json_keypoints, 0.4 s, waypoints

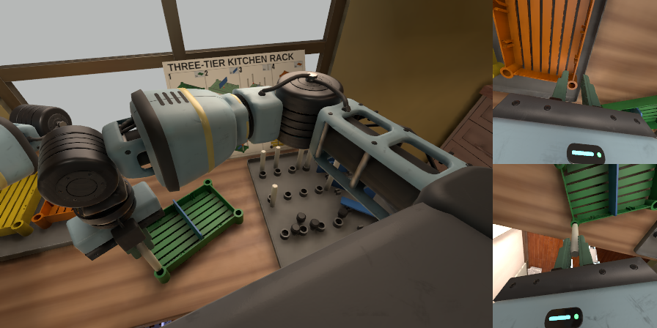R 344 65 155, 0 0 -100, 29 -96 0, 14. L 611 184 75, 0 0 -100, -18 -98 0, 24. Base. Camera 106 -33 545, 64 -29 -71, -41 -91 0
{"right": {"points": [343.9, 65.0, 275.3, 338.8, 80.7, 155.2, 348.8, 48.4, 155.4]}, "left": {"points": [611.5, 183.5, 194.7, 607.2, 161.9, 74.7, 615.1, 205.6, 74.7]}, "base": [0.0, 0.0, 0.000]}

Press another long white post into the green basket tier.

{"right": {"points": [343.5, 63.8, 271.4, 340.6, 73.0, 151.4, 346.5, 53.9, 151.4]}, "left": {"points": [611.4, 183.6, 194.6, 607.0, 162.0, 74.6, 615.0, 205.7, 74.6]}, "base": [0.1, 0.0, 0.000]}
